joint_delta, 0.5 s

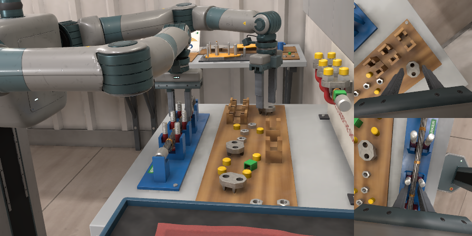R joints 91 9 -88 103 -89 92 0, 515 63 40, 0 -1 -100, -100 -6 0, 32. L joints 96 36 -98 68 -84 88 4, 742 315 41, 0 0 -100, 47 88 0, 63. Torso joints 611. Camera 818 -1006 447, -27 91 -33, 96 26 -6

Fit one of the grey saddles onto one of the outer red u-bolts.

R530500525494535523497500 L493500499502497493501448
